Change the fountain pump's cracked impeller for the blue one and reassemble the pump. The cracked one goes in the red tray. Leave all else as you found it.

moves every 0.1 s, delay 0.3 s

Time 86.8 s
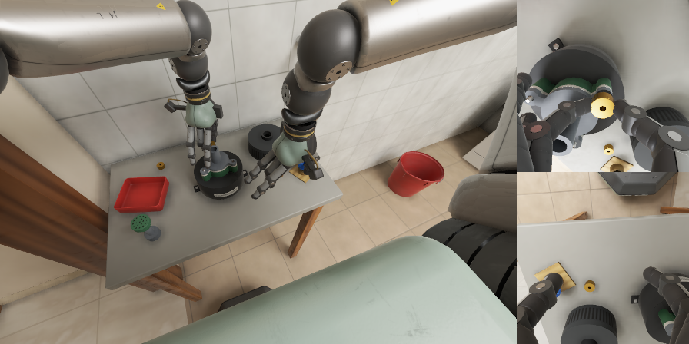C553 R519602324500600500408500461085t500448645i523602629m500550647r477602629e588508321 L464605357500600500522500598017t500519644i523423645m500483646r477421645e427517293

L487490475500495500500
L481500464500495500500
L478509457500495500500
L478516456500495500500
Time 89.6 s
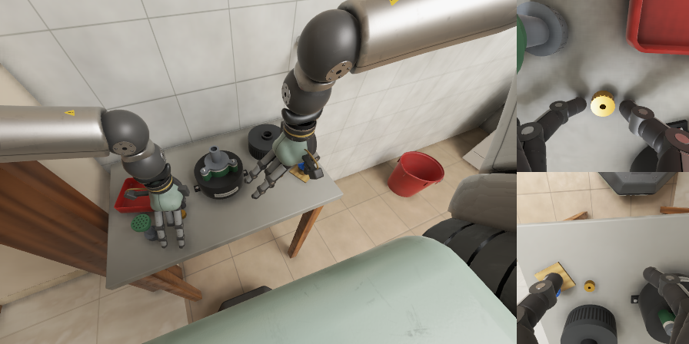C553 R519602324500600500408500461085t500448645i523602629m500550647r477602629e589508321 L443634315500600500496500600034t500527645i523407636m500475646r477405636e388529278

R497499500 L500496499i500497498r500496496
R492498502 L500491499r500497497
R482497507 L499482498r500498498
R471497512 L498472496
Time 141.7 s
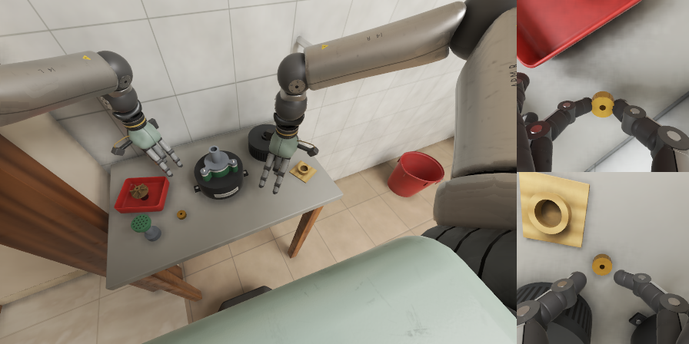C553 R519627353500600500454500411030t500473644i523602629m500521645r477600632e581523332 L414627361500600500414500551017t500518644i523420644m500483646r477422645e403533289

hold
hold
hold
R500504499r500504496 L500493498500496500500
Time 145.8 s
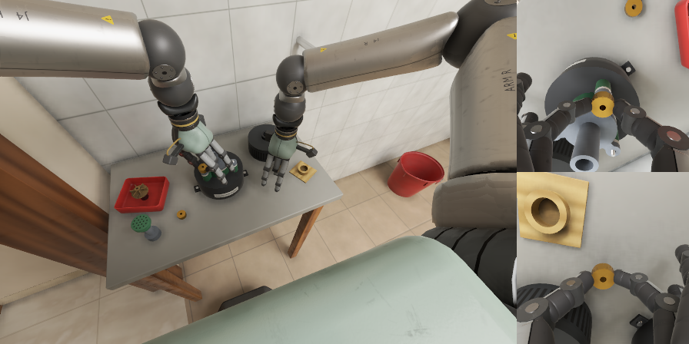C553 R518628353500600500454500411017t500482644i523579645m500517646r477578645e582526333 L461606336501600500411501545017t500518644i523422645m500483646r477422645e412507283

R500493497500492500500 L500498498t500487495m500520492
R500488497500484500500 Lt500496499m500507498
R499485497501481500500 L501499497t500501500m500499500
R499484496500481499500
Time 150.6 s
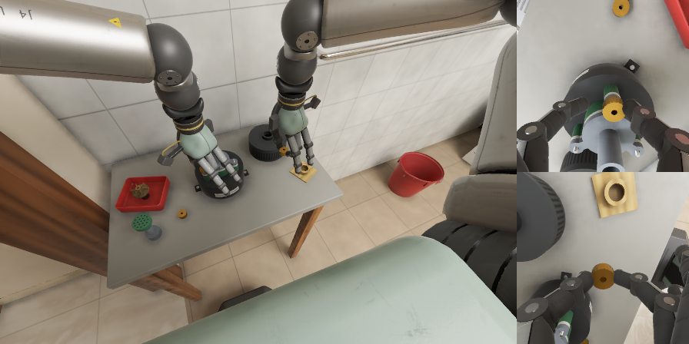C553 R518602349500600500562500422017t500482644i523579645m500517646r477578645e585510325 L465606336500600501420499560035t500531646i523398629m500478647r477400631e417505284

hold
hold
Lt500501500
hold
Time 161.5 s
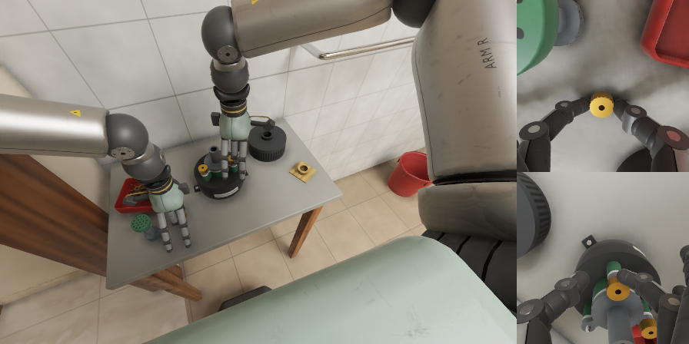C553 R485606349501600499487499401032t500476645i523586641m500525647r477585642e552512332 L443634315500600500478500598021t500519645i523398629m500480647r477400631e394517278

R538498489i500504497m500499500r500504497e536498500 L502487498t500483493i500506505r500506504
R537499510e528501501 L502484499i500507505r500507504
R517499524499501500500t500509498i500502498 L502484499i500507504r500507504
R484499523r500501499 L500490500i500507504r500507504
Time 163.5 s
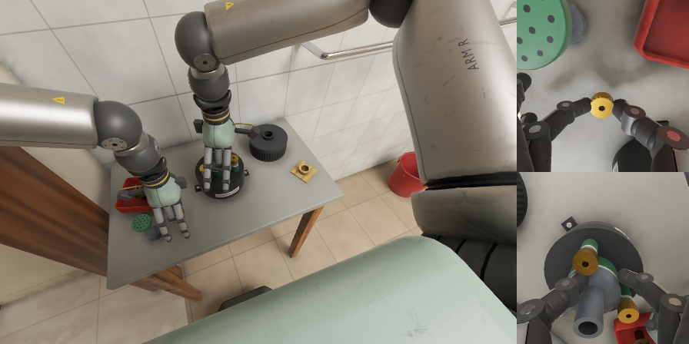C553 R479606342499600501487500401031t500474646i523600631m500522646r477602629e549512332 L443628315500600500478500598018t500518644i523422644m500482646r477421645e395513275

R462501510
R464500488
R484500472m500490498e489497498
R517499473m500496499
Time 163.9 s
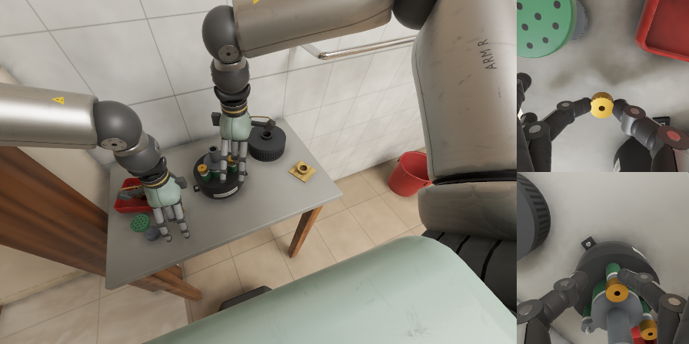C553 R485606349500600499487499401031t500476645i523600631m500524647r477602629e552513333 L443628315500600500478500598018t500518644i523422644m500482646r477421645e393513276

R539497488m500499500
R539500510t500502499
R519500524t500510498
R485499524t500505499
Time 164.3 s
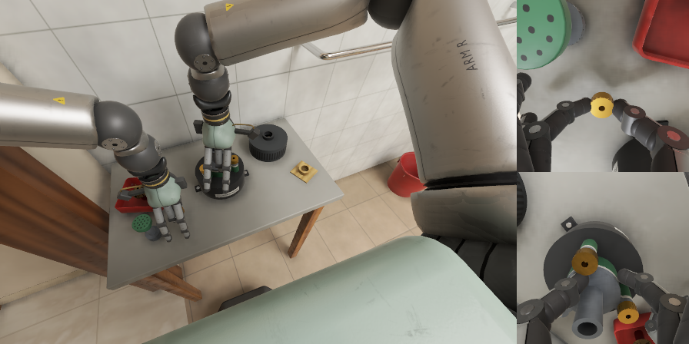C553 R478606342499600501487500401031t500474646i523600631m500522647r477602629e549512332 L443628315500600500478500598018t500518644i523422644m500482646r477421645e395513275

R462500511t500502500
R467500495
R487500488m500490498
R501500488m500496499
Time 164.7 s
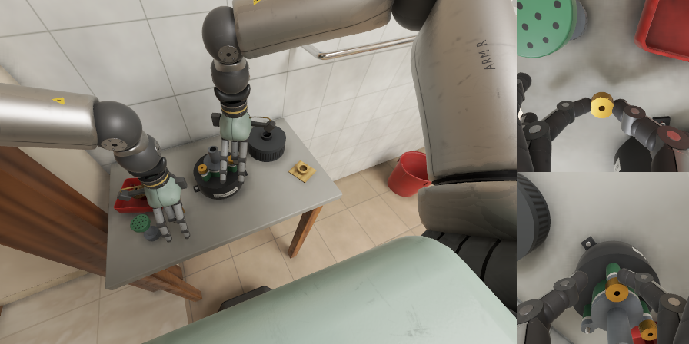C553 R484606349500600500487500401031t500476645i523600631m500524647r477602629e552513333 L443628315500600500478500598018t500518644i523422644m500482646r477421645e393513276

hold
hold
R500499499
R499499498m500501500 L499499499500501500500
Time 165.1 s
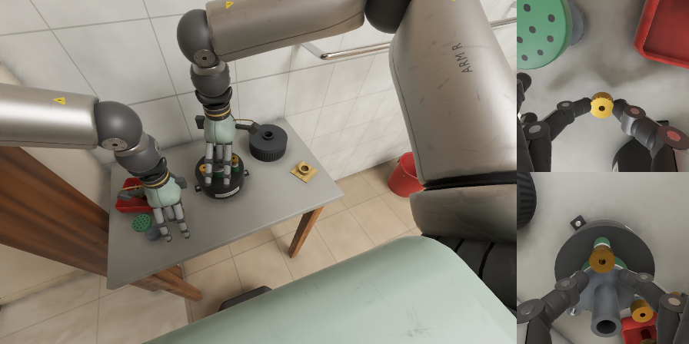C553 R478607346500600500487500401028t500476645i523600631m500522647r477602629e547514332 L443628315500600500478500598018t500518644i523422644m500482646r477421645e395513275

R496499491e495497498 L500494499500507500500
R498499484 L500487500500513500500
R518499484 L499479500500516500500
R537499493 L496475501500517500500e502482489
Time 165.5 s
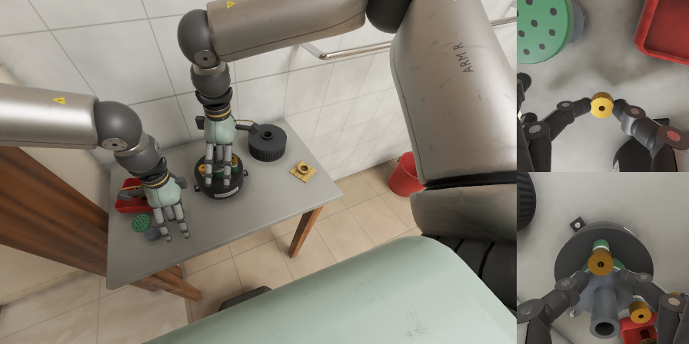C553 R477607346500600500487500401028t500476645i523600631m500522647r477602629e546514332 L443628315500600500479500598018t500518644i523422644m500482646r477421645e394513275

R538500511t500503499 L495472504500517500500
R518500524t500510498 L494472505500516500500
R485499523t500504499 L488475507500516500500
R462501510 L482479509500517500500e496494491
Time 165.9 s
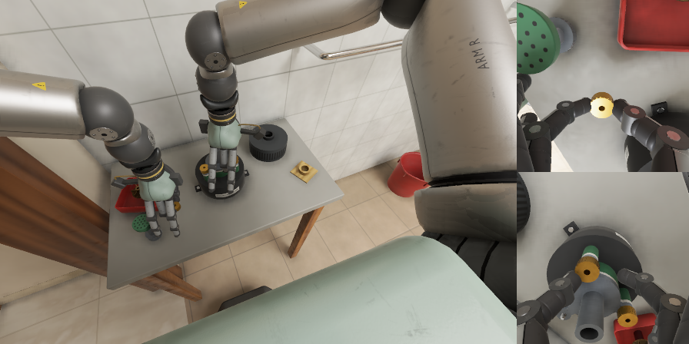C553 R483606342500600501487501401037t500468647i523600631m500523647r477602629e554512332 L442620315500600500501500600018t500518644i523422644m500482646r477421645e396507271

R464500488m500497500 L479482510500516499500e493500493
R484500472m500490498e488492495 L478484512500516499500e494500494
R517499473m500496499e516485494 L480486512500517500500e495502496
R540498488e534490496 L482487511501517501500e494504499
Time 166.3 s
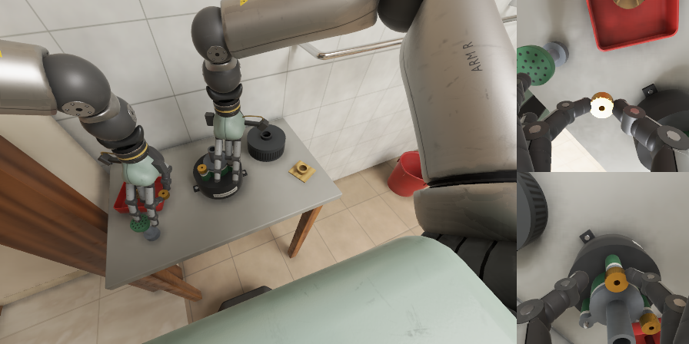C553 R480606349500600499487499401037t500476645i523600631m500531648r477602629e547514333 L436609319500600500526500597018t500518644i523422644m500482646r477421645e393502267

R538500510 L486491510501517501500e496504500
R518500524t500509498 L491494507500516500500e498505502
R485499524 L494498503500509500500e499504503
R463500510t500502499 L496500501500503500500e500503503
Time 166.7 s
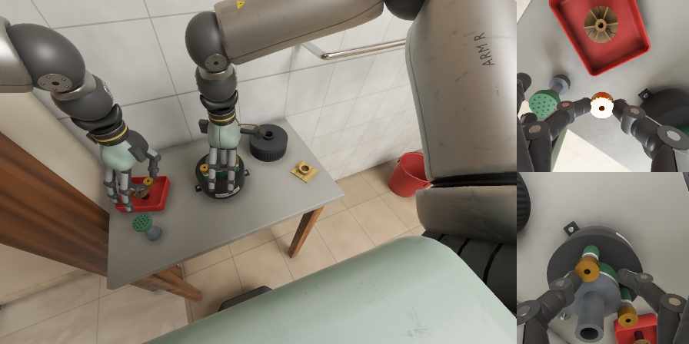C553 R483606342500600501487501401037t500468647i523600631m500522646r477602629e553509330 L428604324501600500548500587018t500518644i523422644m500482646r477421645e392502263

R464499487 Le501501502
R485500472m500490498
R517499473m500497499
R539498489m500499500
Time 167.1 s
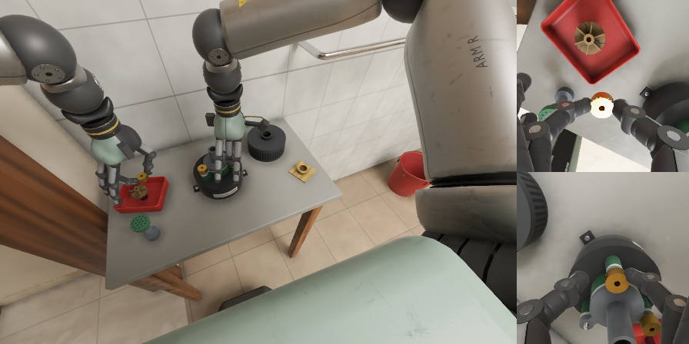C553 R480606349500600499487499401037t500476645i523600631m500531648r477602629e547510331 L424602326500600500561500579018t500518644i523422644m500482646r477421645e389504264

R538500510t500502500
R518500524t500509499
R485499524
R462500509e460501499
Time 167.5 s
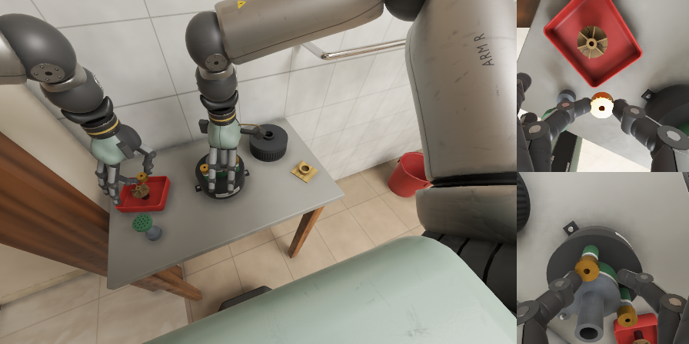C553 R483606342500600501487501401037t500468646i523600631m500522646r477602629e553510331 L425603326501600500561500579018t500518644i523422644m500482646r477421645e391503263

R464500488t500501500m500498500
R485500473m500491499
R517499474m500497500
R539498489m500499500
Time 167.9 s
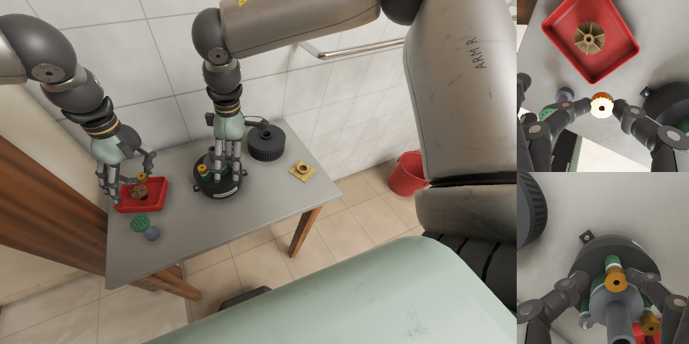C553 R479606349500600499487499401036t500476645i523600631m500530648r477602629e547511331 L424602326500600500561500579018t500518644i523422644m500482646r477421645e389503264

R537500511t500502499
R519499525t500509498
R495499522t500504499
R480500507
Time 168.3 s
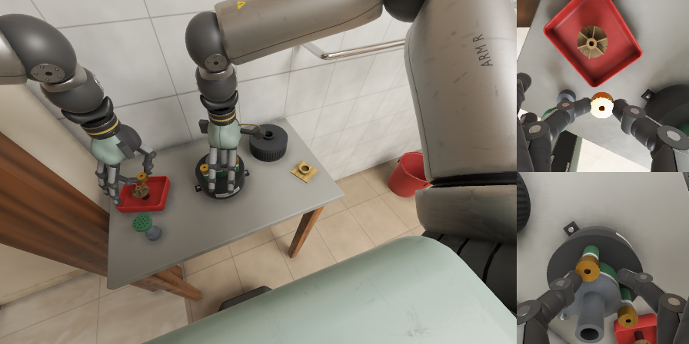C553 R483606342500600501487501401036t500468647i523600631m500522647r477602629e553510331 L425603326500600500561500579018t500518644i523422644m500482646r477421645e391503263

R475500502
R472499503
R480500488m500490498e483498498
R492500469m500491498
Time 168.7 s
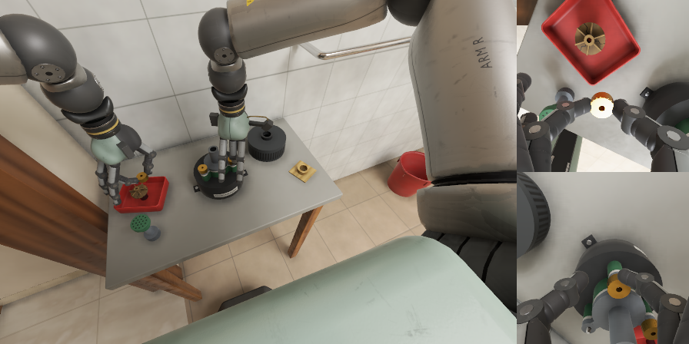C553 R484607349501600499487499401032t500476645i523600631m500526647r477602629e551511332 L424602326500600500561500579018t500518644i523422644m500482646r477421645e389503264

R508498474m500497499
R520498490m500500499
R526499496m500501500
R532500495
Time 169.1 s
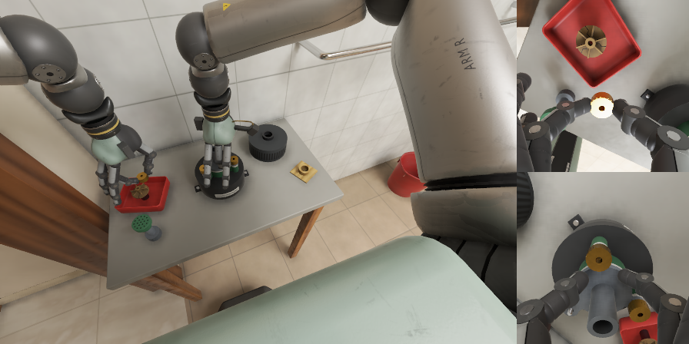C553 R477607343500600500487500401029t500476645i523601631m500522647r477602629e546511331 L424603326500600500561500579018t500518644i523422644m500482646r477421645e390503263

R530501502t500506499i500503497
R518503509t500511498
R496500511
R483500507t500503499 L497501500
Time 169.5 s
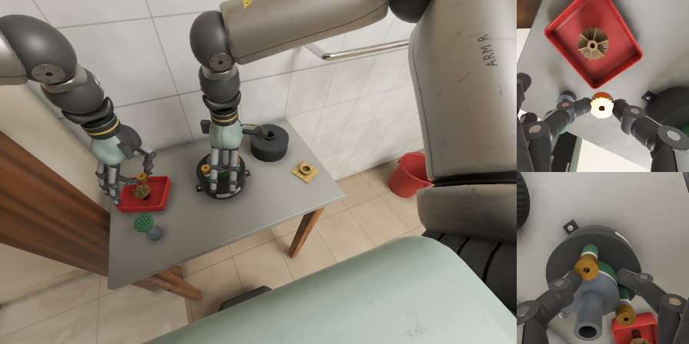C553 R483606341499600501489501401037t500467646i523601631m500522646r477602629e555510330 L425603326501600500561500579018t500518644i523422644m500482646r477421645e392503263

R485500502t500500499
Rt500499500
R501499499
hold
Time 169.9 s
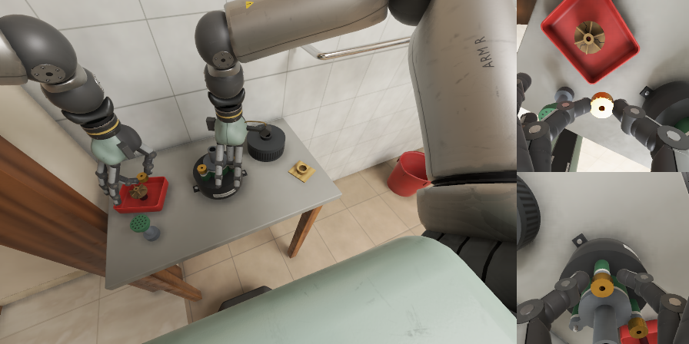C553 R483607345500600500487500401028t500477645i523601631m500522646r477602629e551511332 L424602326500600500561500579018t500518644i523422644m500482646r477421645e389503264

hold
hold
R500499500
R501499500
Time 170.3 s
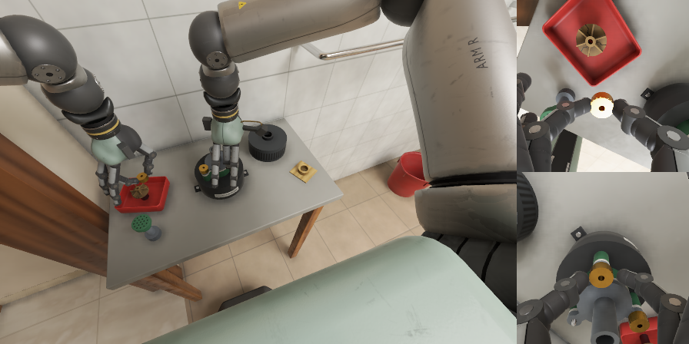C553 R482607345500600500487500401028t500476645i523601631m500522646r477602629e550512332 L424603326500600500561500579018t500518644i523422644m500482646r477421645e389503264

hold
hold
hold
R500494499t500497500m500503500 L505499503
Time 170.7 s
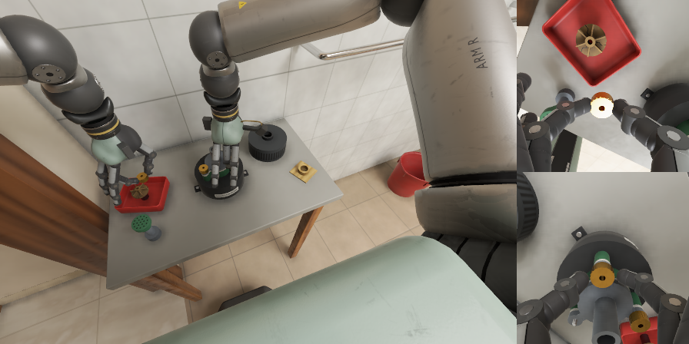C553 R482607345500600500487500401028t500476645i523601631m500522646r477602629e550512332 L424603326500600500561500579018t500518644i523422644m500482646r477421645e390503264

R501488500t500494500m500506500 L511498507
R506486506t500491500m500509500 L520496514
R512489514t500489500m500511500e506494496 L528495521
R519494527 L535495527
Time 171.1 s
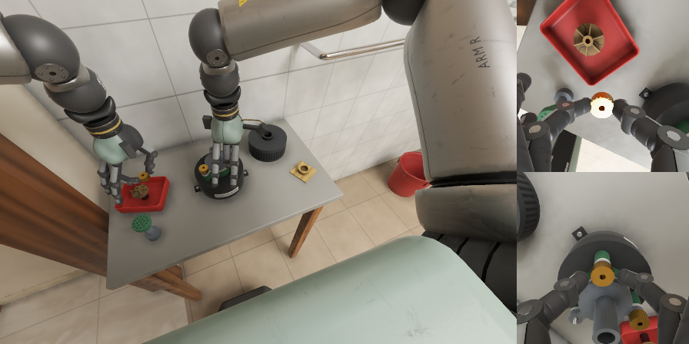C553 R482605345500600500487500401030t500475645i523601631m500523646r477602629e551511332 L426603327500600500561500579018t500518644i523422644m500482646r477421645e390504264

R525499536 L538495529
R528504540 L539496530
R529507542 L539497529
R528509541 L538498529
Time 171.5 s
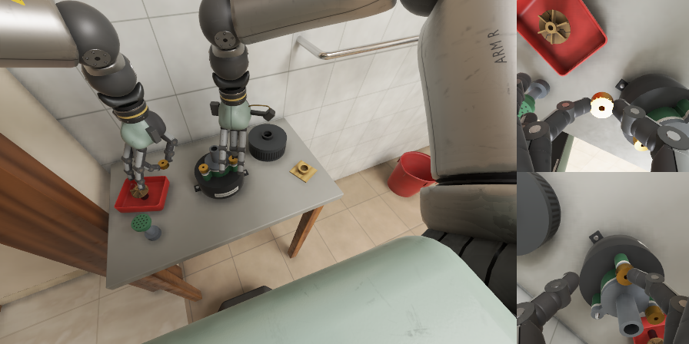C553 R487601354500600500487500401051t500465645i523601631m500534646r477602629e554508330 L438600337500600500561500579018t500518644i523422644m500482646r477421645e400504273

R527511540 L537499528501500500500
R525514537e497509505 L532502525
R522516532 L525506519
R515515522 L515508511
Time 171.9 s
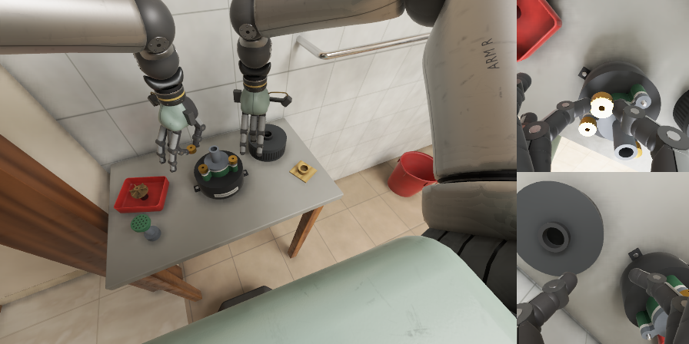C553 R500605372500600499487499401053t500464645i523601631m500535646r477602629e558512332 L455600350500600499561500579018t500518644i523422644m500482646r477421645e417506284

R507512511 L506508504
L500504500
R499500499
hold
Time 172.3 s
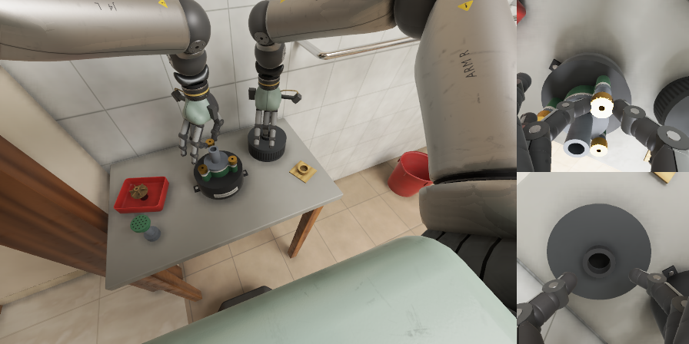C553 R508612385500600500487499401054t500464645i523601631m500535646r477602629e558516333 L464603357500600500561500579018t500518644i523422644m500482646r477421645e430511290

hold
hold
hold
R499499498
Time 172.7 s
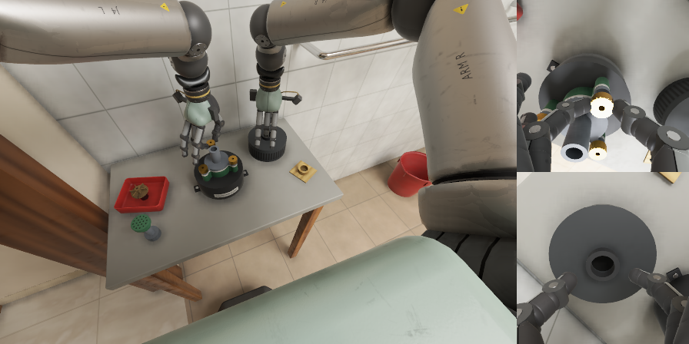C553 R508613385500600500487500401054t500464645i523601631m500535646r477602629e558517334 L464604358500600500561500579018t500518644i523422644m500482646r477421645e430512291

R498498497
L499499498
hold
hold
L500502498
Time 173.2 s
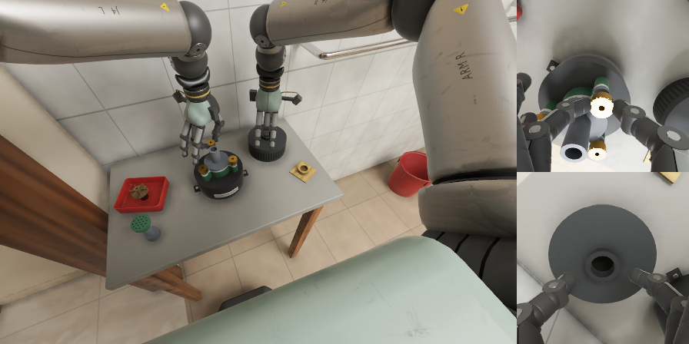C553 R508613385500600500487500401054t500464645i523601631m500535646r477602629e558517334 L464604358500600500561500579018t500518644i523422644m500482646r477421645e430512291

L500504498
L499505498
L499504498500502501500
L499502498500514501500
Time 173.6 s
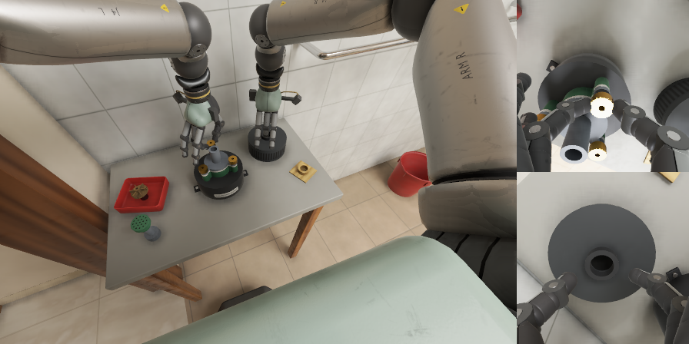C553 R508613385500600500487500401054t500464645i523601631m500535646r477602629e558517334 L464604358500600500561500579018t500518644i523422644m500482646r477421645e430512291

L500500498500527500500
L500500498500534499500
L500500498500532499500
L499498498500521500500
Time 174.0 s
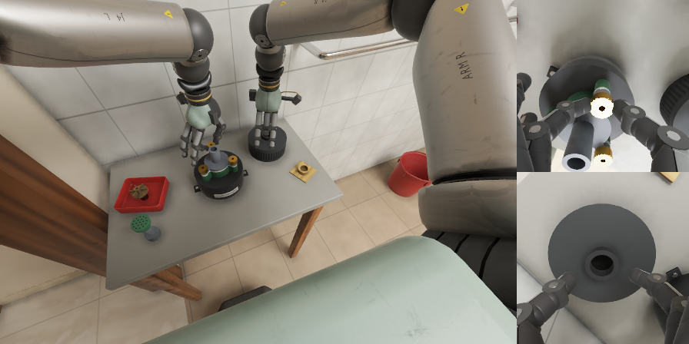C553 R508613385500600500487500401054t500464645i523601631m500535646r477602629e558517334 L464606358499600500572501569018t500518644i523422644m500482646r477421645e431512291

L499497498
hold
hold
R500503498 L499498498t500487496i500500501m500520492r500501500
